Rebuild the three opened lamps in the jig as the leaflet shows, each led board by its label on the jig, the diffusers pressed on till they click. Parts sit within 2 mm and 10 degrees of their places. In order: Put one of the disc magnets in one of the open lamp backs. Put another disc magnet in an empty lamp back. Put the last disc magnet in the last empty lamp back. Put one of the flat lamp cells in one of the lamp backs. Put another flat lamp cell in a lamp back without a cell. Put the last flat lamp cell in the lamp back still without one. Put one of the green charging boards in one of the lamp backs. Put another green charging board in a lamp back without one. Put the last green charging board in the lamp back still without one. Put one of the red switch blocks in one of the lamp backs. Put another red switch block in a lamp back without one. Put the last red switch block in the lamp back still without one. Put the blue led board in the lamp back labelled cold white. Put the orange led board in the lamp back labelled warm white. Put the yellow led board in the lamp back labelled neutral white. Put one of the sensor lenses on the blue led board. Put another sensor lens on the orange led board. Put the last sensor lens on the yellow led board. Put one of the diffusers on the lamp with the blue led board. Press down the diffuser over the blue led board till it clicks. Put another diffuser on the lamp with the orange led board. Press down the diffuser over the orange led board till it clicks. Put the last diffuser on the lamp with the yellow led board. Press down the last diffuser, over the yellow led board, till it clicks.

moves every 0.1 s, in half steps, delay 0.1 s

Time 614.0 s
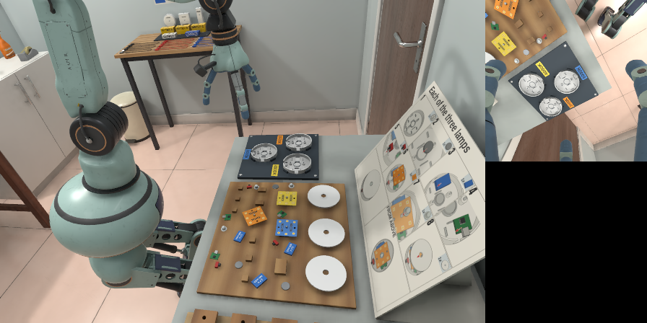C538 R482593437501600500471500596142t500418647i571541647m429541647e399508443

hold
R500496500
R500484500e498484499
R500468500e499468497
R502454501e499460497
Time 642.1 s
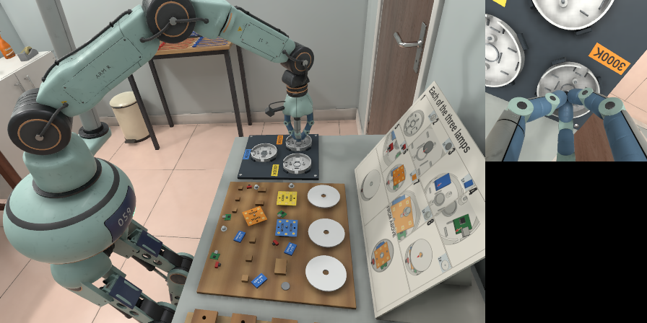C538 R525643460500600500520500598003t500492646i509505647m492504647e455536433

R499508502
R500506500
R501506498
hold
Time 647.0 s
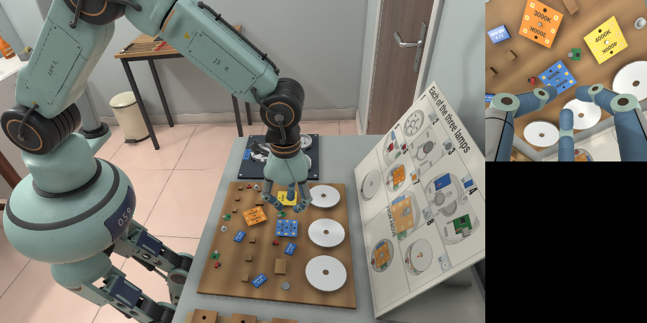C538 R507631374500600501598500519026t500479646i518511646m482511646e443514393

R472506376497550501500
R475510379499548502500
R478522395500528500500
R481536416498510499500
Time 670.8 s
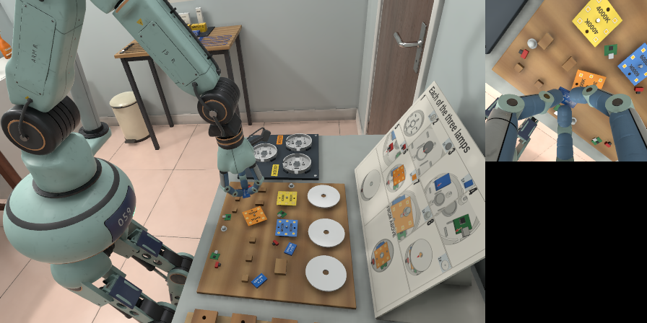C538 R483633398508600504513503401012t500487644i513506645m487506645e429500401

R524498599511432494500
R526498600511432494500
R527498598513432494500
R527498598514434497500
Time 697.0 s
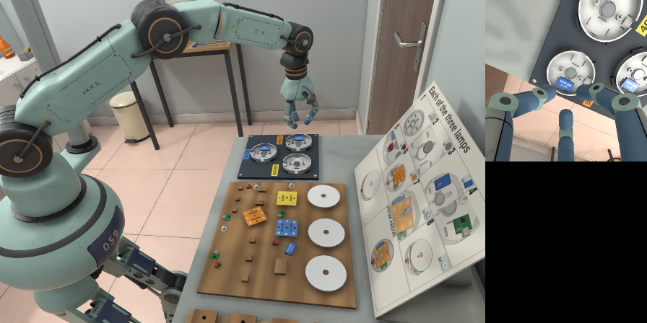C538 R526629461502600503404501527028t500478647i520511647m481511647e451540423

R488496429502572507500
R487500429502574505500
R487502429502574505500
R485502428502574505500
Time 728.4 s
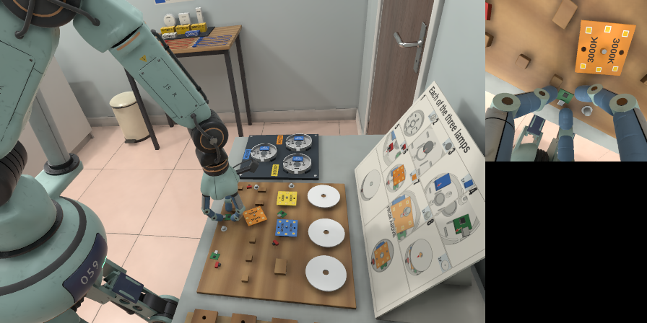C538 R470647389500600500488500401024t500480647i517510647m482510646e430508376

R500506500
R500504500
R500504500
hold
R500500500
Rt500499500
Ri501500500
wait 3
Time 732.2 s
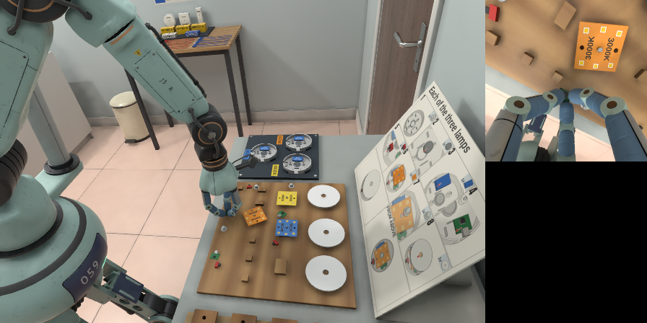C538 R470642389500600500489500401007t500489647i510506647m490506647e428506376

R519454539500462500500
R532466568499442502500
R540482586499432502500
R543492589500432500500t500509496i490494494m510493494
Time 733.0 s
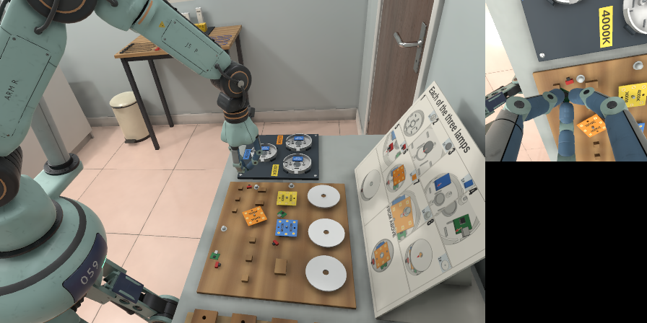C538 R484632420499600499569500427007t500489647i510506647m490506647e429510388

R543500589503432499500
R541506588501434498500
R534522575500450500500
R527536558502466501500
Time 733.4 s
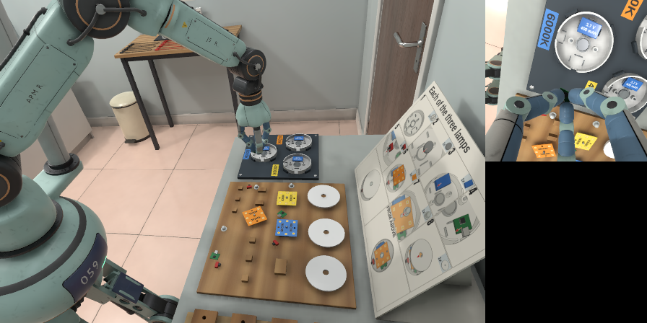C538 R493633439500600499595500469007t500489647i510506647m490506647e434520399

R515542529503484499500
R503538508
R501522498501500498500
hold
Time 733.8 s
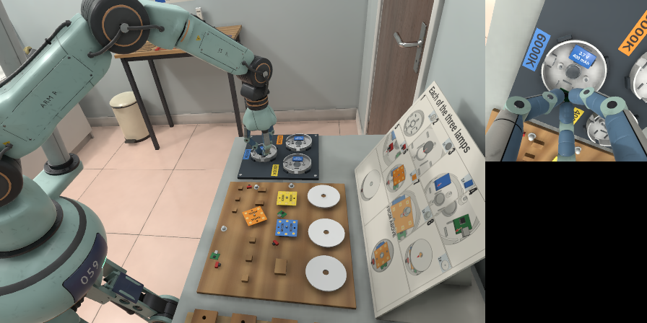C538 R496641445500600499598500479007t500489647i510506647m490506647e438529405

hold
hold
R497500503493498497500
R495500507479496492500
R496502509470496489500
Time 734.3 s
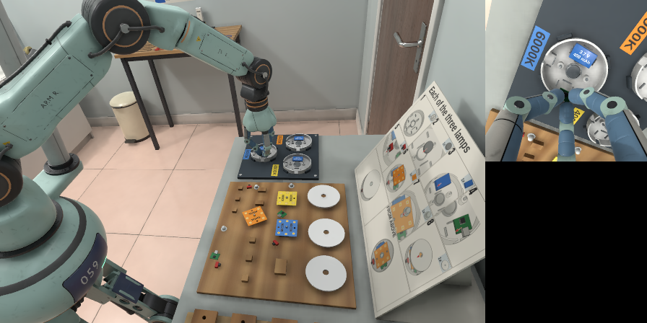C538 R496641444501600497598499480007t500489647i510506647m490506647e438529405

R498500512468496488500
R496502509468496488500t500509496i490494494m510494494
R496502509466496487500i489494494m511493494
R497502507476496491500t500510495m511493493
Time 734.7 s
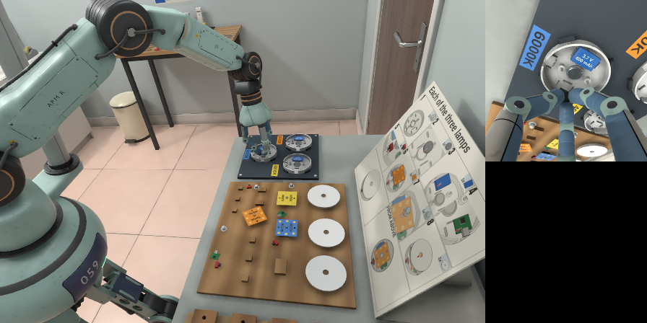C538 R496642446509596475598487485007t500489647i510506647m490506647e435534414

R499502504490498494500
R498504499
R500506500t500509496i490494494m510493494
R500508500t500507496i491495495m508494495
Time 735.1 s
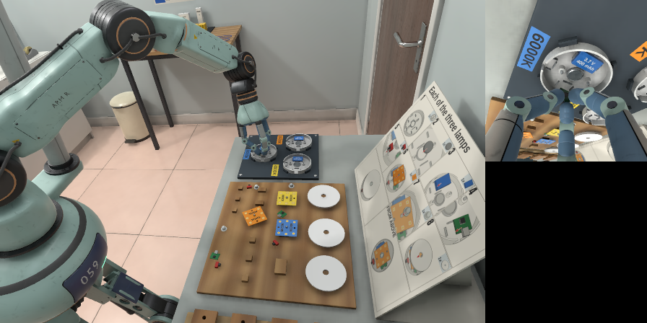C538 R495642446515593465597480488007t500489647i510506647m490507647e434537418

R500506500
R500504500
hold
hold
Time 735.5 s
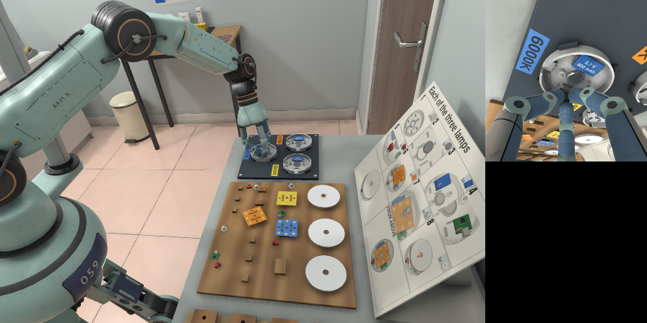C538 R495643446515593465597480488007t500489647i510506647m490506647e434538418

hold
R498502499499500502500
hold
R500504500
R500504500
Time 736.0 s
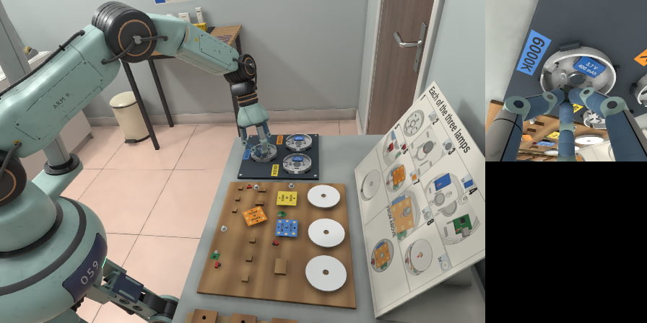C538 R495644446514593465598481488007t500489647i510506647m490506647e434538418

R500504500
R500504500
R500504500
R500504500
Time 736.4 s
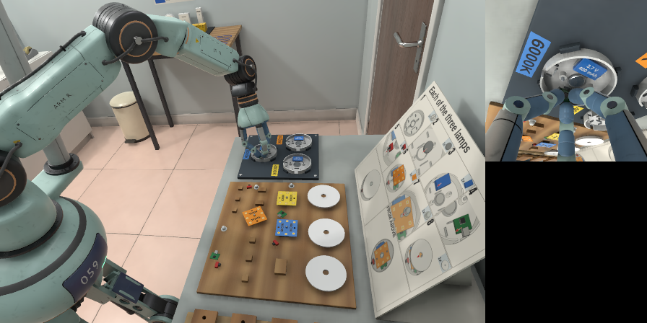C538 R495645446514593465598481488007t500489647i510506647m490506647e435539419

hold
hold
R500500500t500509496i490493494m511493494
hold
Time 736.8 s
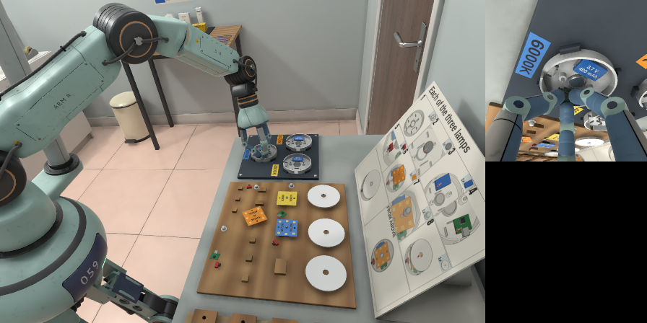C538 R495645446514593465598481488007t500489647i510507647m490507647e435539419

hold
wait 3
Rt500508496i491494494m509493494
Rt500503498i495497497m504496497
Rt500498500i500500499m499499499
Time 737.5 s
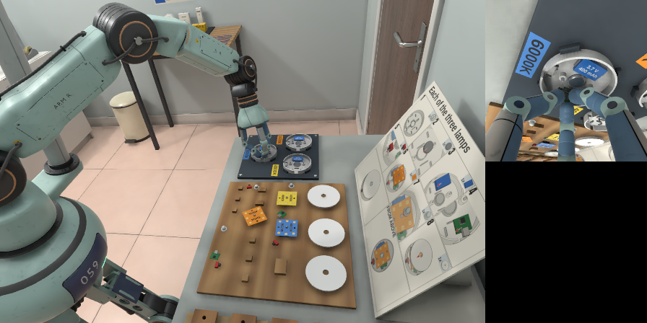C538 R495645446514593465598481488007t500489647i510506647m490507647e435539419

Rt500496500i502501499m497501499
Rt500496500i503501499
Rt500496500m497501500
Rm499500500
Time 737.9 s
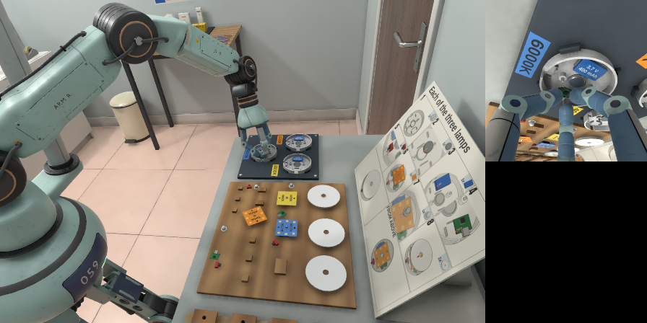C538 R495645446514593465598481488012t500486646i512507646m488507646e435539419

hold
R500498500t500501500
R500492500
R500484500507500503500t500493500i506504500m494504500
R501474498521500508500
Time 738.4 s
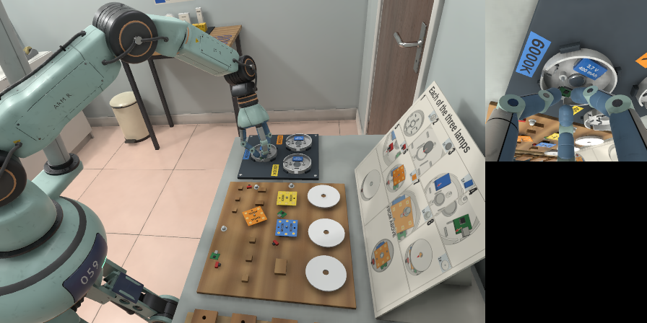C538 R495644446514593465598481488014t500485646i513507646m487507646e435538419

R501464496531500514500t500494500
R502456494535500515500
R501462496526500510500
R501480498513500505500
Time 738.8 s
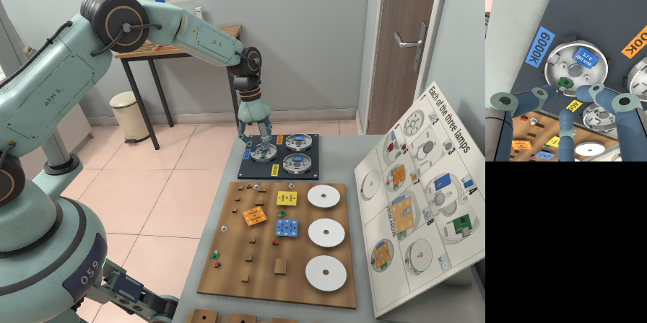C538 R495637446506599484599492486028t500478646i519511646m482511646e435529410

hold
hold
hold
R500472500
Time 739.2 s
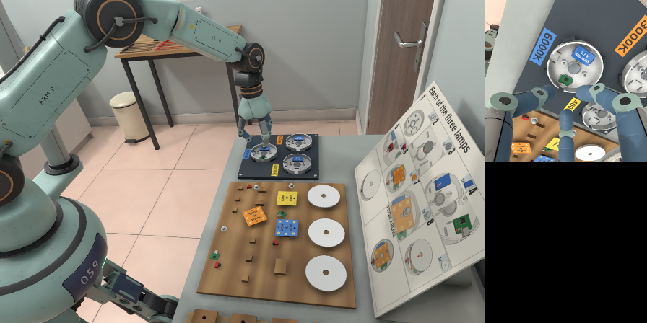C538 R495634446504599490599494485028t500478646i519511646m481511647e435527408

R498444493500502500500i501500500
R488434463500506500500t500505498i494496498m507496497
R478438428500514500500t500502500i498499500m501499500
R472452404502530501500t500507497i492495496m509495496
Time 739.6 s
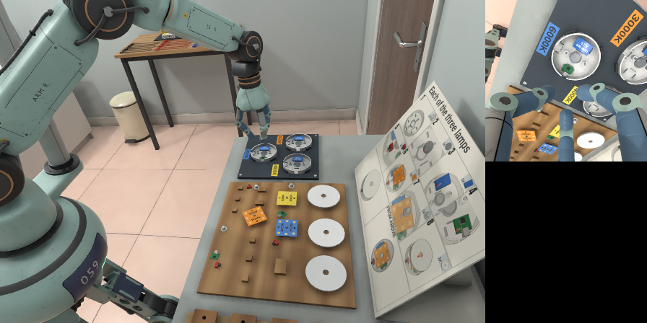C538 R494625443504599490598494483026t500479646i519511646m482511646e432520404

R467466389501546503500t500498501i502501501m498501501
R467474385501554503500t500498501
R467476385502556501500
R465476384502556501500
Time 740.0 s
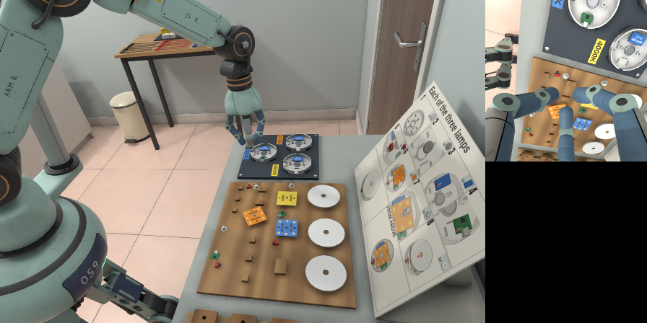C538 R487617420501600491589495455021t500481646i516509645m485509645e425507390

R464476386502554501500i500500501
R467476385500554500500
R466478387500554500500
R467478385500554500500
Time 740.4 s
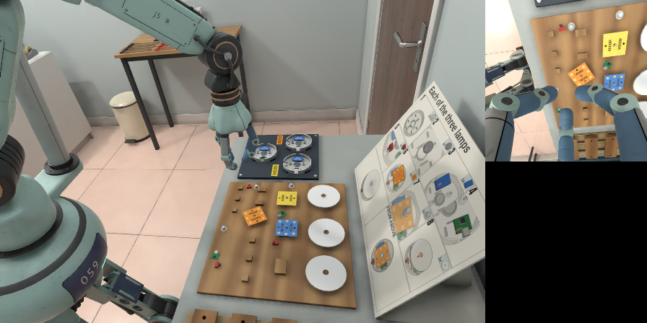C538 R480611395498600493563496422024t500480646i518510647m483510646e416497376

R467476385500554500500
R465476384500554500500
R465476384500554500500
R466476387500554500500
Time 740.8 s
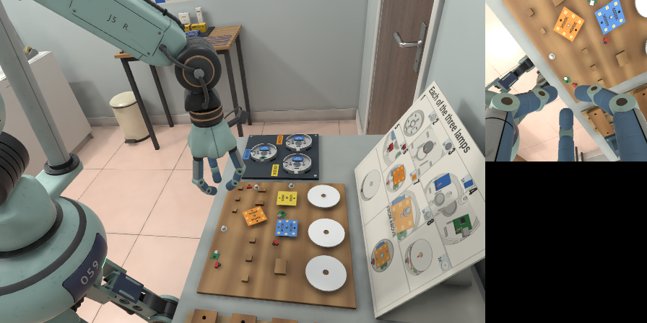C538 R472606370497600496526497404024t500480646i518510647m483510646e406491366

R467478385501554498500
R468476383499554497500
R465476384498554499500
R464478386498554499500
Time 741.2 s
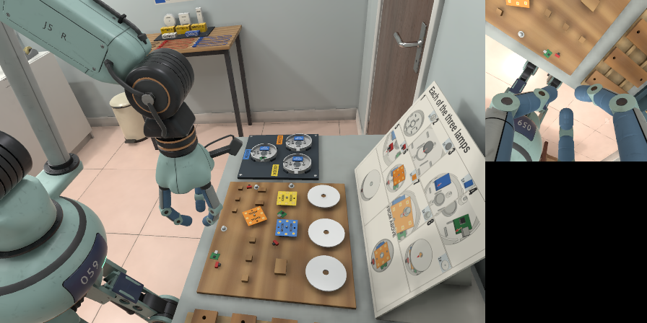C538 R464601345497600499486499401024t500480646i518510647m483510646e398488360

R466478387498552499500
R467476385498552499500
R468478387498552499500
R471480397496548499500
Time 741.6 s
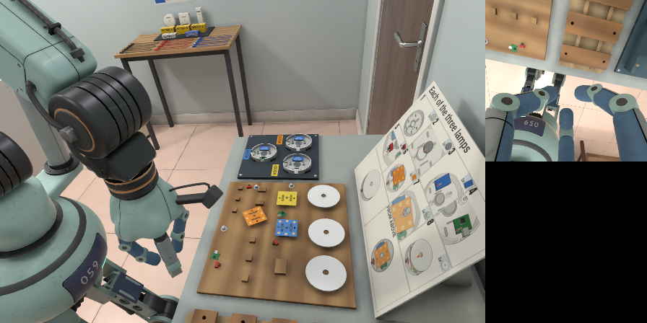C538 R457596320498600501448500415024t500480646i518510647m483510646e394487356

R474482411496542499500
R481486431498532499500
R487492450497522501500
R493496474497512501500
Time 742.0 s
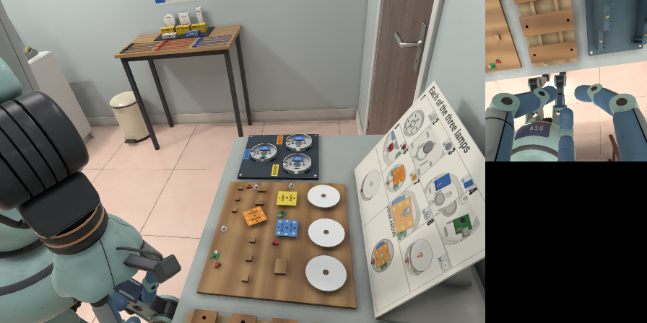C538 R451592301500600501423501436024t500480646i518510647m483510646e394488351

R498498493
hold
hold
hold
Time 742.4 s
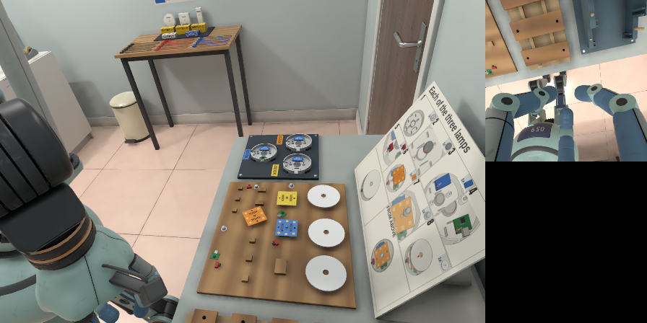C538 R450591297500600500420500440024t500480646i518510647m483510646e395488350

B500502500
B500504500
B500508500
B500511500
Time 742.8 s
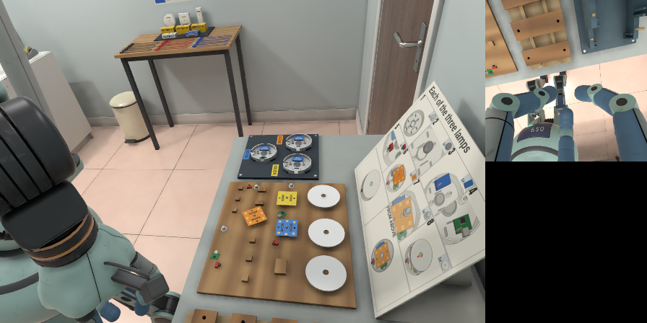C538 R450591298500600500420500440024t500480646i518510647m483510646e395488351

B500514500
B501517500
B501520500
B500523500
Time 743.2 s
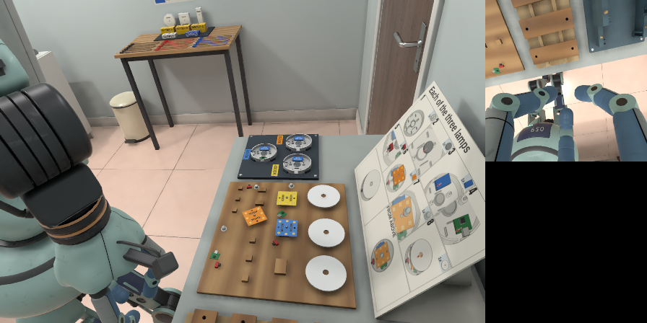C538 R452591305500600500420500440024t500480646i518510647m483510646e396488357

B500526500
B501528501
B501529501
B501531500
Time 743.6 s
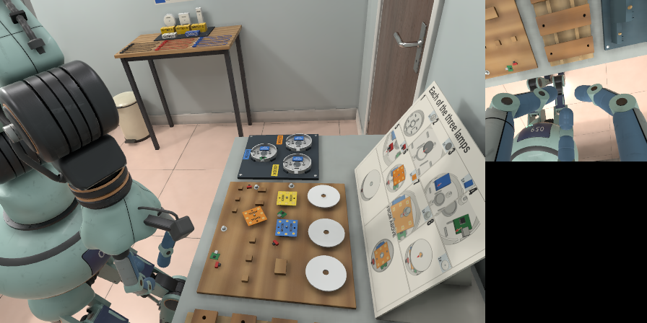C538 R454591317500600500420500440024t500480646i518510647m483510646e399488367

B500534500
B500535500
B501536500
B501537500
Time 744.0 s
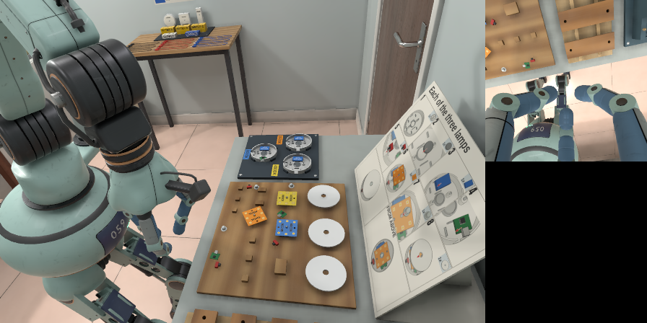C538 R457591331500600500420500440024t500480646i518510647m483510646e402488382

B501538501
B501539501
B501539500
B501538500
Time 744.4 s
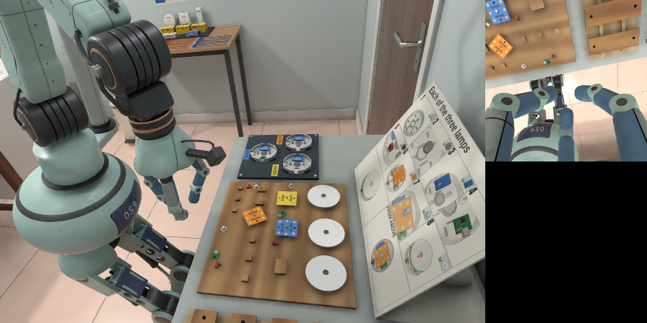C538 R461591348500600500420500440024t500480646i518510647m483510646e406488398

B501538500
B500538500
B500538500
B501536500
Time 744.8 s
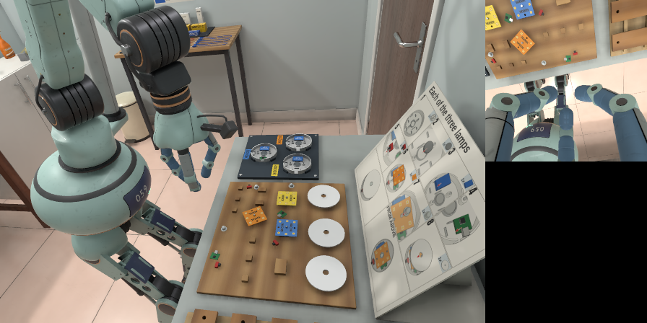C538 R465591364500600500420500440024t500480646i518510647m483510646e409488415

B501534501
B501533501
B501531500
B500529500
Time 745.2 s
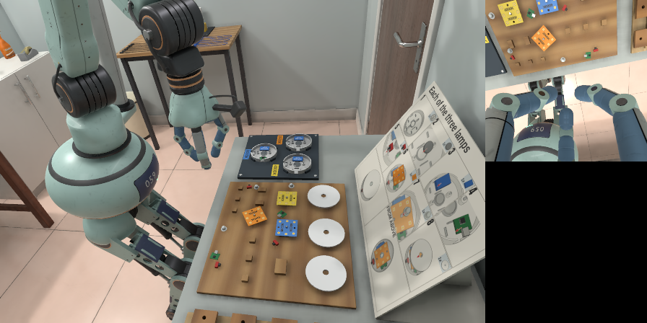C538 R469591379500600500420500439024t500480646i518510647m483510646e413488430

B500527500
B500525500
B501522500
B501519500
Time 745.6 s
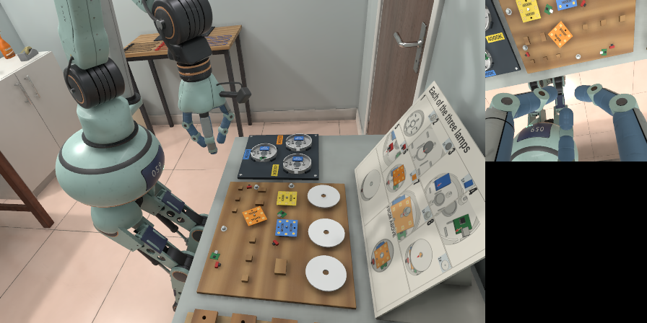C538 R471591390500600500420500439024t500480646i518510647m483510646e415488442

B500516500
B500513500
B500510500
B500506500
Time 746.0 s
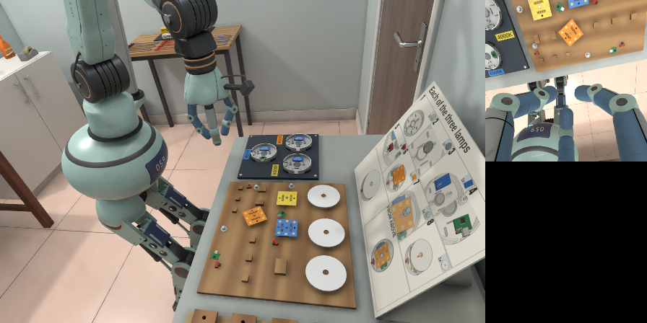C538 R472591397500600499420500439024t500480646i518510647m483510646e417488449

B500503500
hold
hold
hold
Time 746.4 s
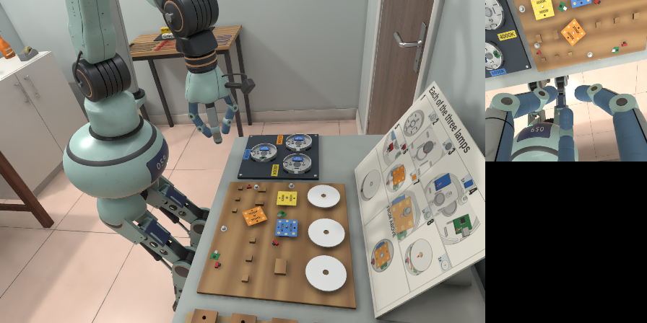C538 R473591398500600500420500439024t500480646i518510647m483510646e417488451

R497486490500504500500
R493480478500512500500
R489516457500530500500
R483562438500546500500
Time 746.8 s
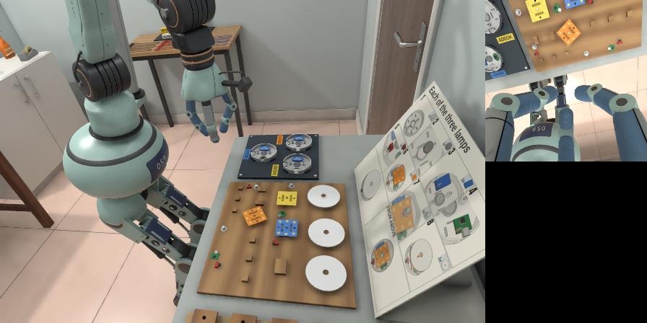C538 R472589395500600499416500445024t500480646i518510647m483510646e417488450

R480588428500554500500
R478592428500556500500
R478592428498556499500
R480592428498556499500
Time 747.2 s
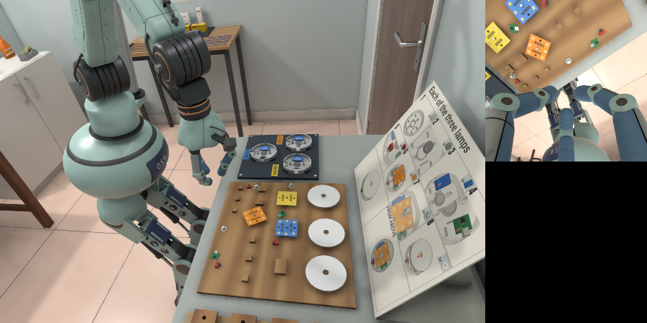C538 R467608379500600501401500483024t500480646i518510647m483510646e424494437

R480594430498556499500
R479596432497554501500
R484590447497544501500
R489582462498532499500
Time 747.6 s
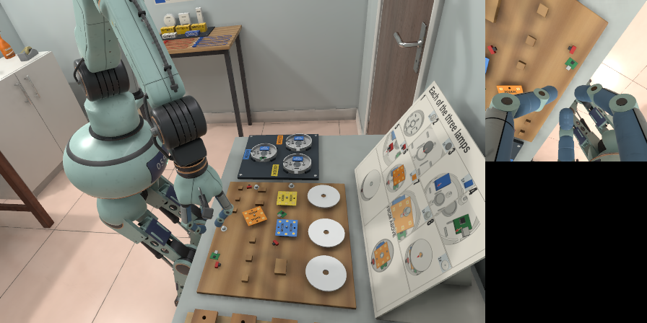C538 R463628364499600501403499524024t500480646i518510647m483510646e431506421

R494566481498516499500
R498552495
R500528500
hold
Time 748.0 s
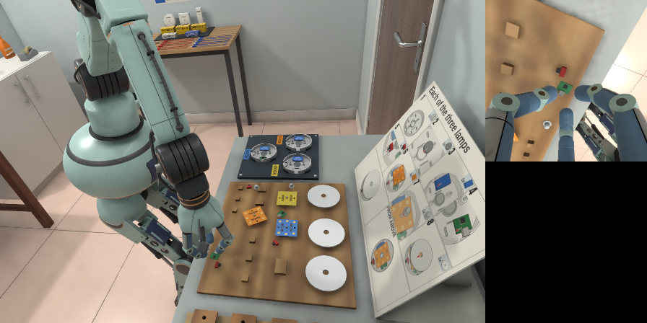C538 R462642360499600501406499534024t500480646i518510647m483510646e434515412

hold
hold
R502502501
R502506501498498499500
R500510500
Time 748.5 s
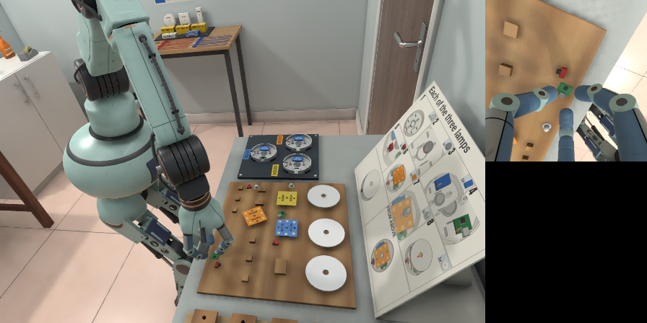C538 R462642360500600500406500534024t500480646i518510647m483510646e435516412

R499512502501498498500
R499512502
R500510500
R500510500
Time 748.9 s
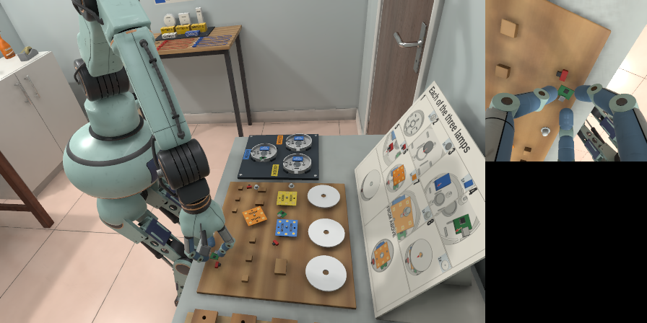C538 R462645361501600500405501533024t500480646i518510647m483510646e435517411

R500510500
R500508500
R500504500
R500504500
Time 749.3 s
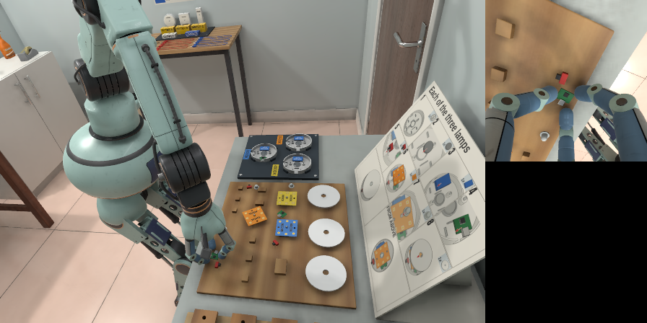C538 R462647361501600500405501533024t500480646i518510647m483510646e436518410

R500506500
R500506500
hold
R502500501i501500500
hold
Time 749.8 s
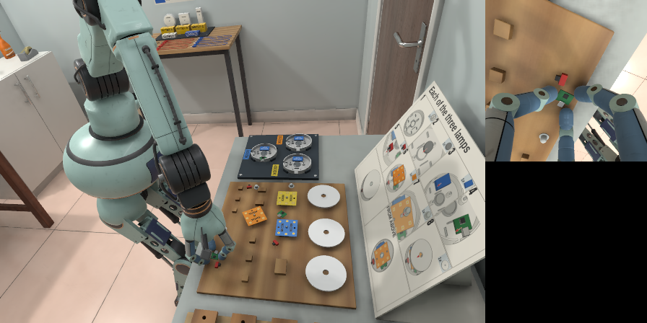C538 R462647360501600500405501533024t500480646i517510646m483510646e436518410

hold
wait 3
Rt500504500i496498500m503498500
hold
Rt500504500
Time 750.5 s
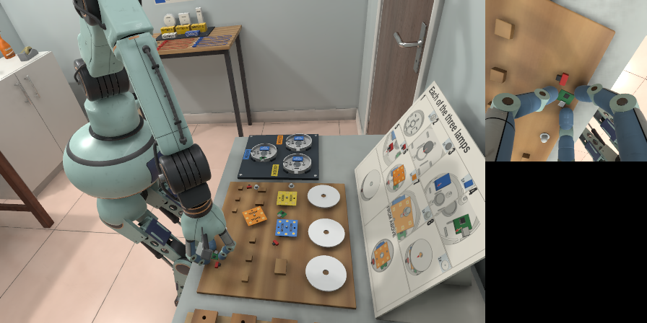C538 R462647360501600500405501533022t500482646i517510647m484510646e436518410

Rt500504500i496497500m503498500
Rt500504500i496498500m503498500
Rt500504500i496497500m503498500
Rt500504500i495497499m504498500
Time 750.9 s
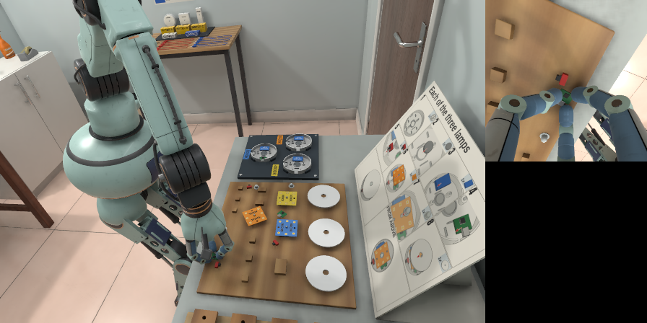C538 R462647360501600500405501533013t500487646i513508647m487507646e436518410

Rt500504500i495497499m504498500
Rt500504500i495497499m504498500
Rt500502499i497498498m502498498
Rt500505497i493496496m506496496
Rt500507496i490494494m509494494
Rt500507496i490494494
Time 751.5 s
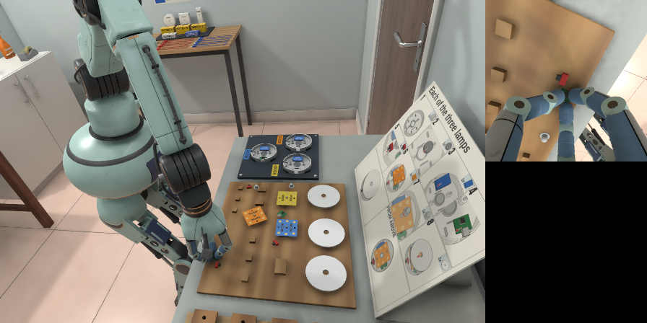C538 R462647360501600500405501533008t500489647i511506647m489507647e436518410

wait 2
Rm509495495
Rt500501498i496498497m504498497
Rt500494499i503502499m497502499
R500500500t500491500i507504500m493504500
Rt500491501i508505501m492505501
